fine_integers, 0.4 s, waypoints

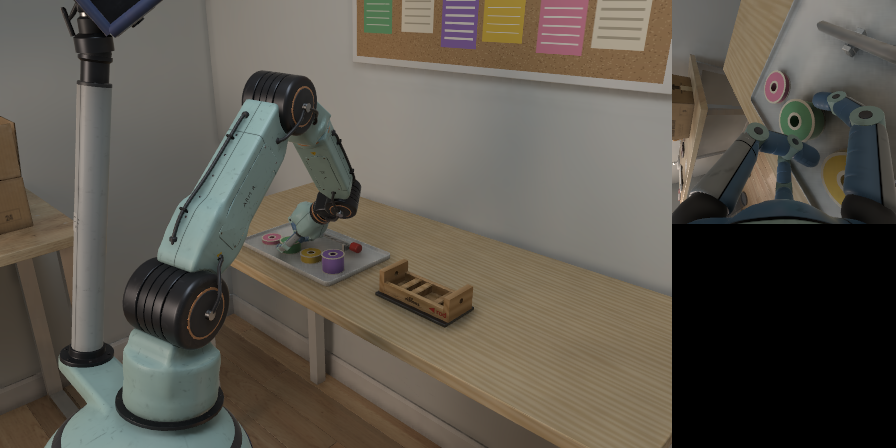R 457 350 48, 1 81 -59, 0 -59 -81, 63, tips 0 28 102, 39 22 147, -39 22 147. Base. Camera -387 -740 629, 63 68 -37, 73 -68 -2
45708,35025,4847,-22045,82,-28,6266,0,2844,10238,3871,2249,14670,-3874,2247,14670,0,0,0

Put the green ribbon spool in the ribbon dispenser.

45666,35029,3600,-22056,84,-46,6254,0,2834,10244,3867,2253,14665,-3867,2253,14665,-2,1,0
